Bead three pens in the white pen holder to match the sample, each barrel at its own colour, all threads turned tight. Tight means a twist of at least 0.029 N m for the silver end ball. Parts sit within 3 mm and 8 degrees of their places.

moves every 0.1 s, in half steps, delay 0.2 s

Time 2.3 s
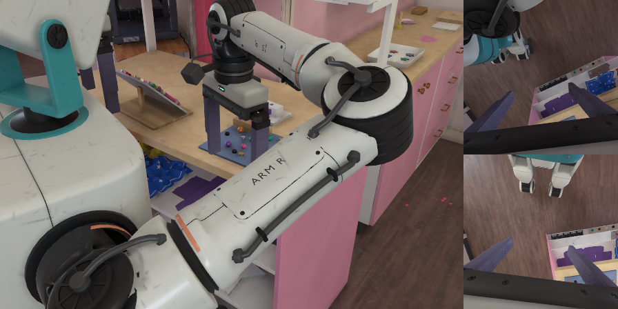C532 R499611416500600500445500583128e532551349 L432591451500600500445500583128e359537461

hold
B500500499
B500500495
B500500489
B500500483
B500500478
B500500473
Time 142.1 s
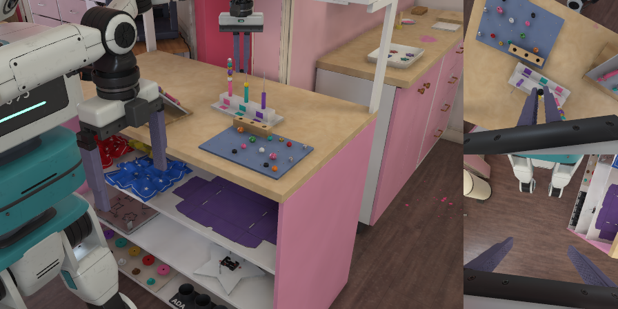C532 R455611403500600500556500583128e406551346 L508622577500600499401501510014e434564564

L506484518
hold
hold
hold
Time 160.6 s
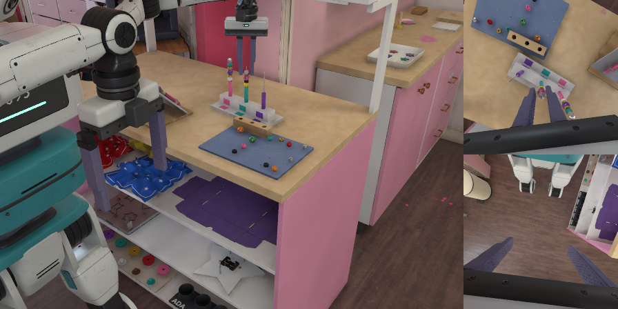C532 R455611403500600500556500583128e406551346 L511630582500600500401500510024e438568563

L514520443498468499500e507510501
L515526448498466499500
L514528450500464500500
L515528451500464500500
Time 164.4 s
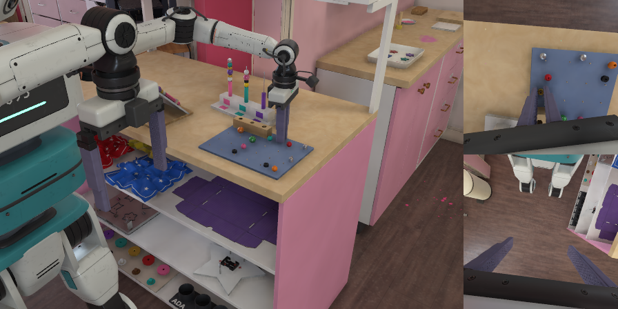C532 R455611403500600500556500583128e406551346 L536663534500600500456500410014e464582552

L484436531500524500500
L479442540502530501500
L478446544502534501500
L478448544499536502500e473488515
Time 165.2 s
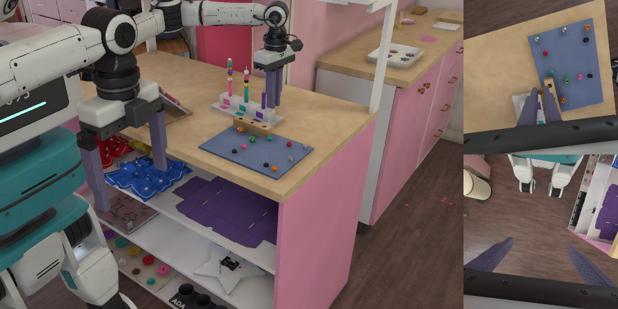C532 R455611403500600500556500583128e406551346 L529640547500600499427500432014e454575558

L477450546502534501500
L477450546500534500500
L478454548500534500500
L475460552502536501500
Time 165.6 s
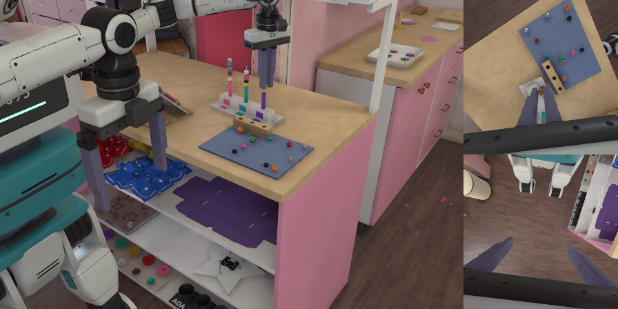C532 R455611403500600500556500583128e406551346 L524628557500600500411500454014e450573560

L473468555502536501500
L472476559500534500500
L471480561500534500500e479474504
L471480561502534501500e482466501
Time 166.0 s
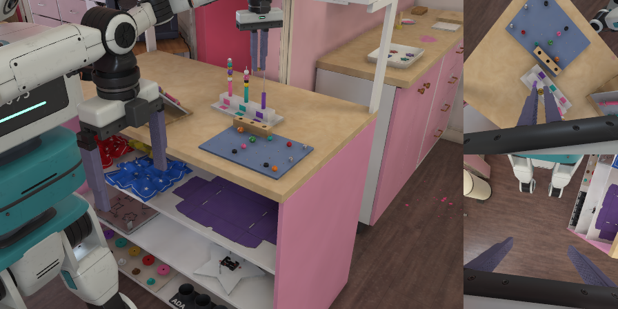C532 R455611403500600500556500583128e406551346 L519619569500600500402500479014e446571561

L474482553502530501500
L482486539500524500500
L488492526501514498500
hold
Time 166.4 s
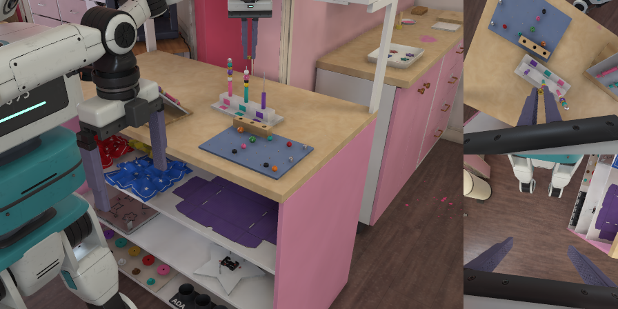C532 R455611403500600500556500583128e406551346 L513615581500600500400500504014e443566562

L499500502
hold
hold
hold
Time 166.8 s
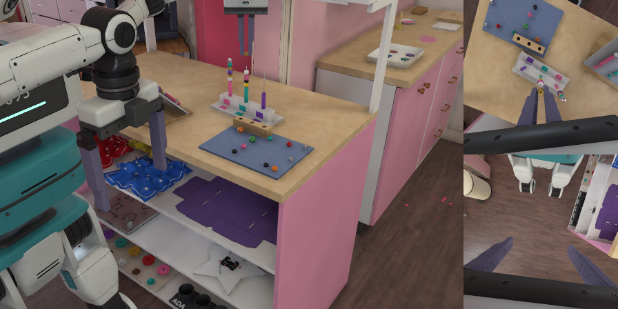C532 R455611403500600500556500583128e406551346 L511614585501600500401501510014e442566562

L500518500
L500536500
L502542501
L502538501
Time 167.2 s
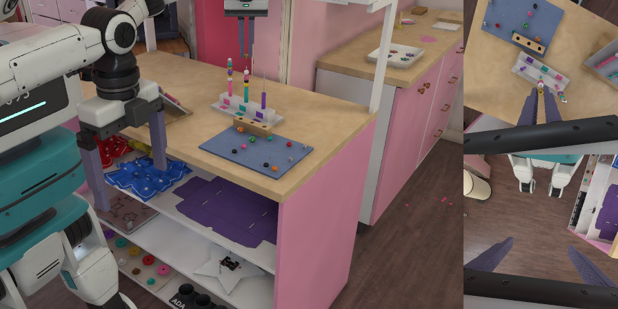C532 R455611403500600500556500583128e406551346 L511617585500600500400500510014e441566562

L500534500
L498528499
L498516499
hold
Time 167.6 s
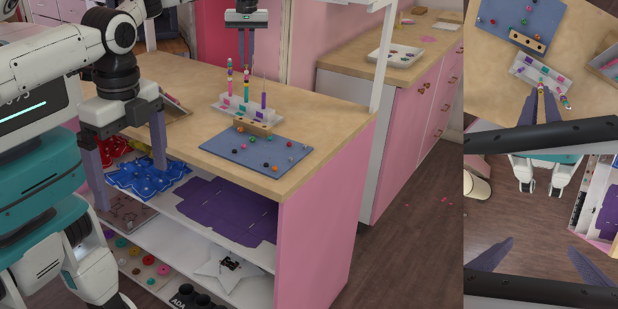C532 R455611403500600500556500583128e406551346 L511625585500600500401500510014e440567563

L500500500
hold
L500500500499502502510
L500500500499502502509
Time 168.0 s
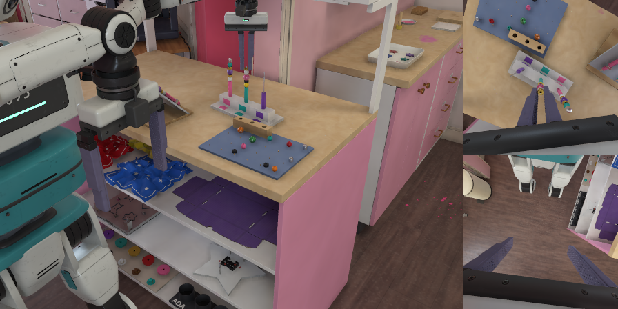C532 R455611403500600500556500583128e406551346 L511626585501600500400501510014e439567563

L500500500500500500500
L500500500
L500498500
L500484500
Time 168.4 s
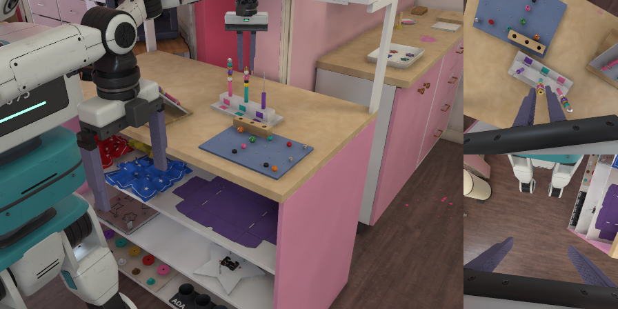C532 R455611403500600500556500583128e406551346 L511626585500600500401500511023e440568563

L502468497500498500500
L514468478500488500500
L528476458500476500500
L536488444500468500500
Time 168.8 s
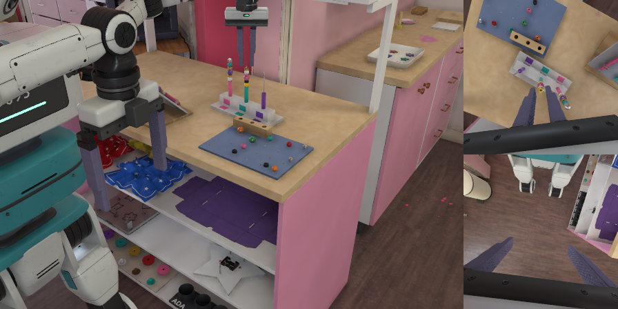C532 R455611403500600500556500583128e406551346 L512622584500600500400500509023e440567563

L539498439500464500500
L541508438500462500500
L539516439500462500500e536524490
L538526441500462500500e534524489
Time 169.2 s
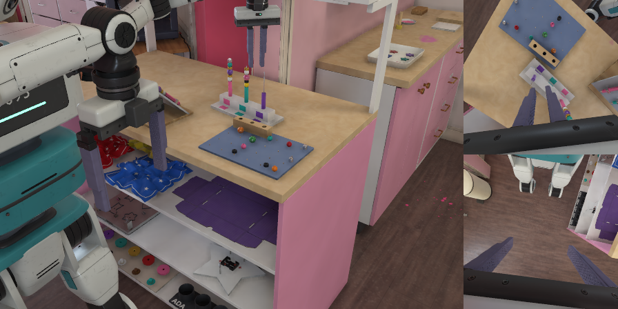C532 R455611403500600500556500583128e406551346 L519620572500600500401500484023e446567561

L537534443500462500500
L535540446500462500500
L536542447498462499500
L535542449498462499500
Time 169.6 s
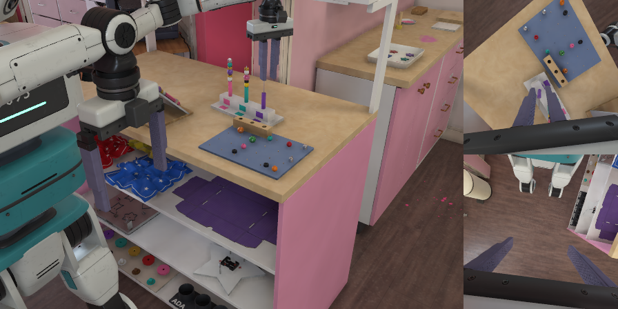C532 R455611403500600500556500583128e406551346 L528626559499600501410500456023e453572558

L535542449500462500500
L533542447500462500500
L533544447500462497500
L535544449500462497500
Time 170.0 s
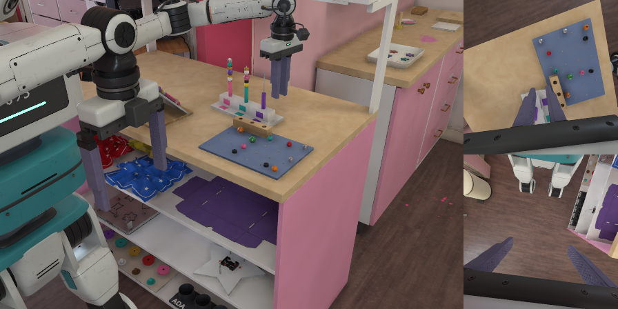C532 R455611403500600500556500583128e406551346 L535635547499600500427499432023e460577554

L535542446500462500500
L535542446500462500500
L535544449500464500500
L535542449501464498500
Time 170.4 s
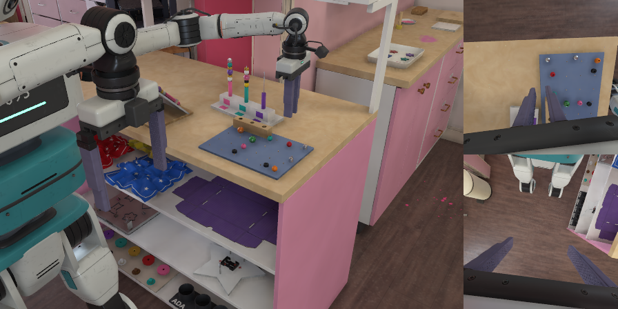C532 R455611403500600500556500583128e406551346 L543645535499600500449500414023e468584549

L532540449501464498500
L528534458500470500500
L521524470500478500500
L509512485500488497500
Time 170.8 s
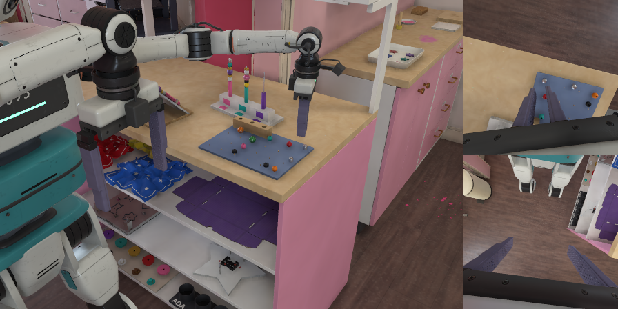C532 R455611403500600500556500583128e406551346 L550654524499600500474500403023e476591540

hold
hold
hold
L502514501
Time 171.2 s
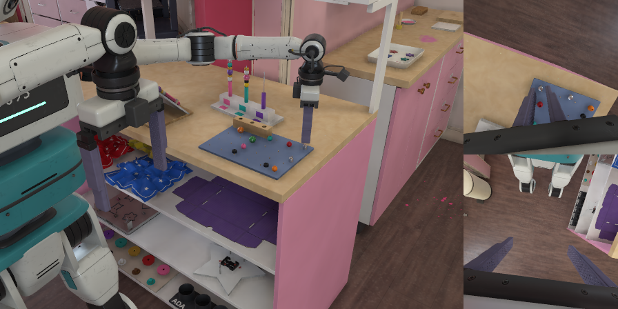C532 R455611403500600500556500583128e406551346 L551656521500600500482500402023e478593537

L502528501
L500534500
L500532500
L500520500
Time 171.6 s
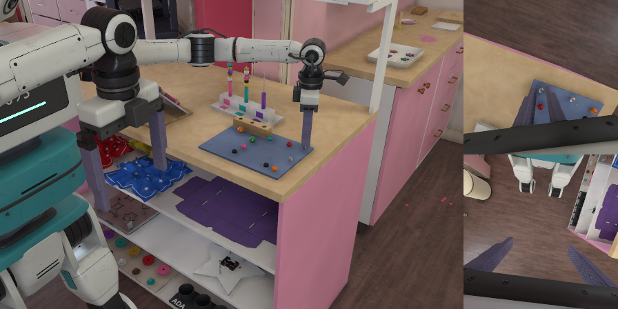C532 R455611403500600500556500583128e406551346 L552660522500600500482500402023e478594537

hold
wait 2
L500500500500500500487
hold
hold
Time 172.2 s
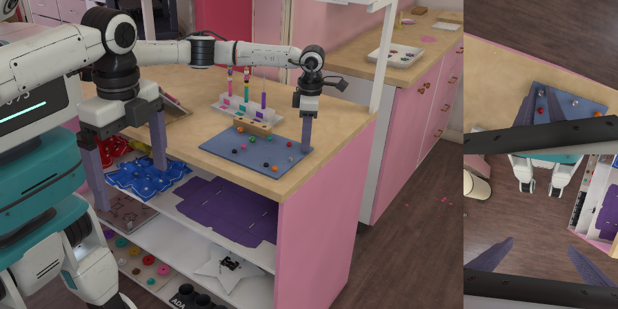C532 R455611403500600500556500583128e406551346 L552664522500600500482500402023e478595536

hold
L500490500
L500472500
L491454511
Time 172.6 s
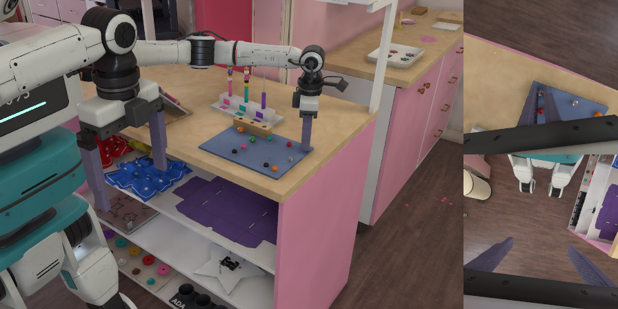C532 R455611403500600500556500583128e406551346 L552664522500600500482500402013e478595536

L475442529500502500500
L458436551
L446438567499502502500
L438442573500504503500
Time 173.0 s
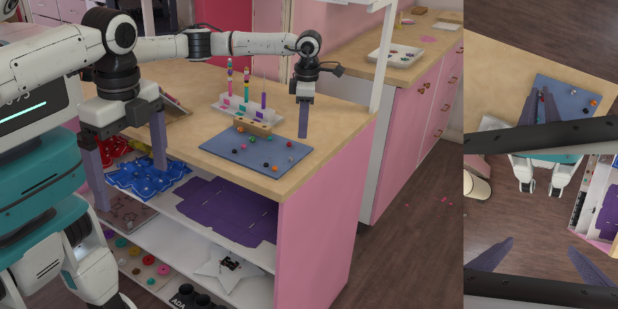C532 R455611403500600500556500583128e406551346 L548653526501600500481500402013e475591540

L437444575
L437444575499502502500
L437442575499502502500e433448537
L437442575499504502500
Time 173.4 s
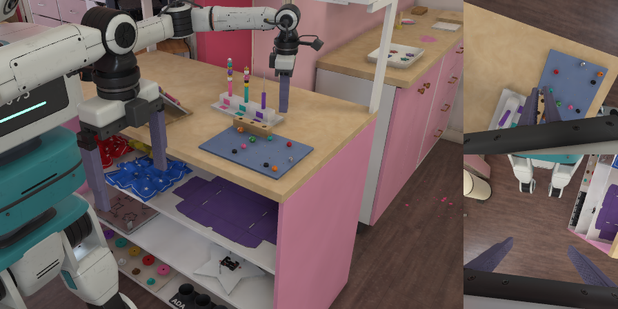C532 R455611403500600500556500583128e406551346 L535640542501600501479501402013e463579553

L438444576
L443446580500502503500
L452448584502504501500
L460450591
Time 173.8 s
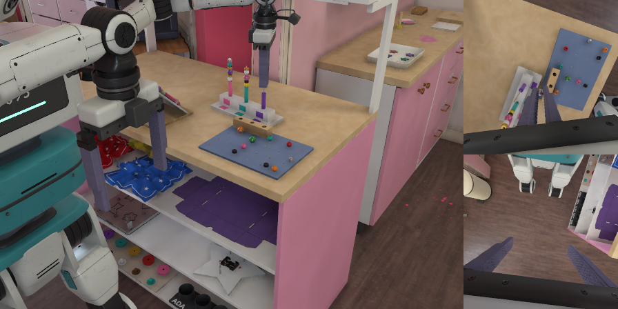C532 R455611403500600500556500583128e406551346 L521628559500600500477500403013e448568560

L465456594500502500500
L473466583
L483476558502502501500
L490486533
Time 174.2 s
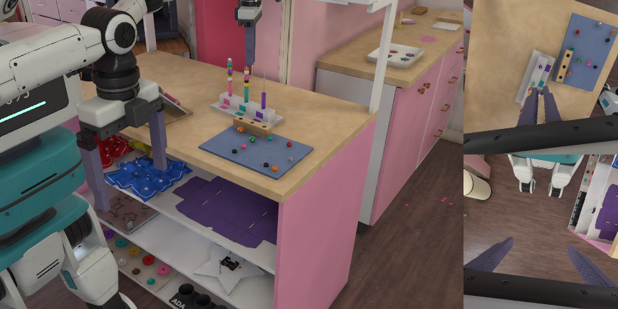C532 R455611403500600500556500583128e406551346 L513617579501600499475499403013e441563562

hold
hold
hold
L502516501
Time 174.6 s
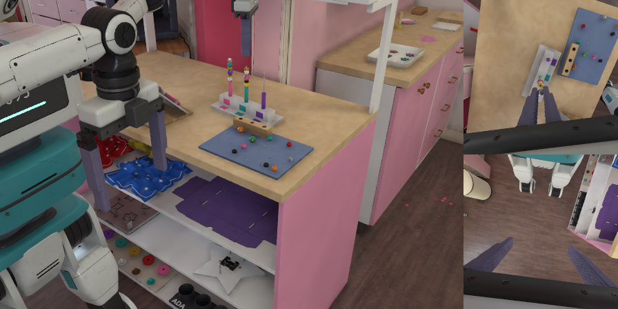C532 R455611403500600500556500583128e406551346 L511615585500600500474500403013e441562561

L502532501
L503536500
L503532500
L503524500
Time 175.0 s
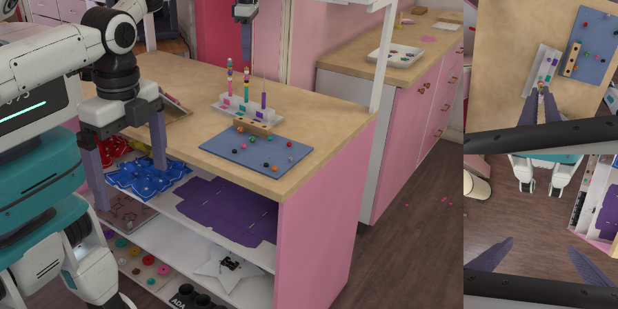C532 R455611403500600500556500583128e406551346 L511619585500600500474500403013e441563561

L500518500
hold
hold
L500502500
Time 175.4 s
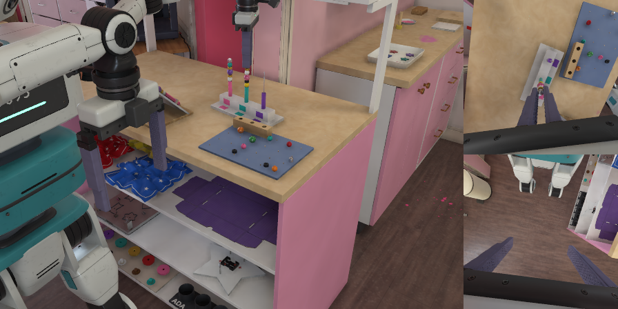C532 R455611403500600500556500583128e406551346 L512624585500600500474500403013e441564562

hold
L500502500500508500500
L500502500500544500500e500510503
L500500500500582500500
L500500500500600500500
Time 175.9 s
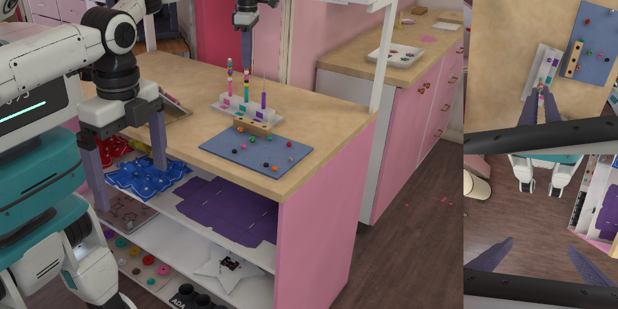C532 R455611403500600500556500583128e406551346 L511624585500600500468500405013e440564562

L500500500500604500500
L502500501500604500500
L502500501500604500500e504510501
L500500500500604500500
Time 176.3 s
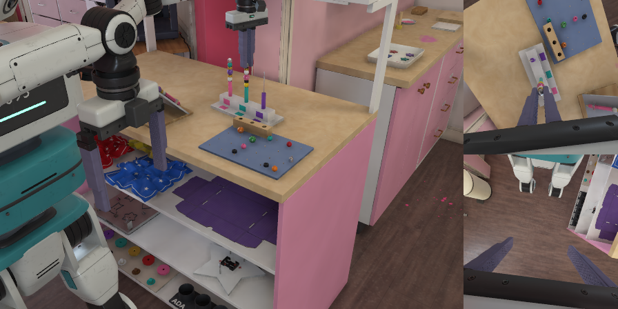C532 R455611403500600500556500583128e406551346 L511624585500600500412500453013e440565562

L500500500500604500500
L500500500500604500500
L500500500500604500500
L500500500500604500500
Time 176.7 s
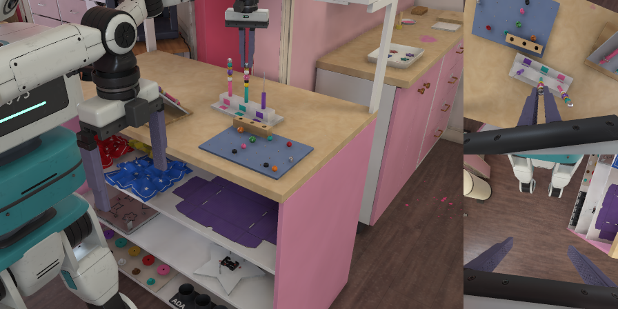C532 R455611403500600500556500583128e406551346 L512624585500600500404500529013e441566562

L500500500500596500500e497506500
L500500500501560498500
hold
L500500500500504500500
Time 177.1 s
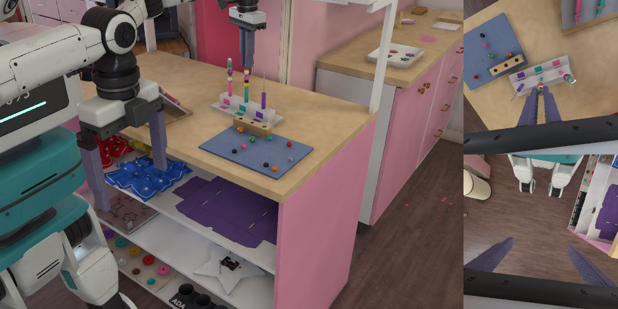C532 R455611403500600500556500583128e406551346 L511624585500600500448500585013e441567562

hold
hold
L500500500500500500510
L500500500500500500508
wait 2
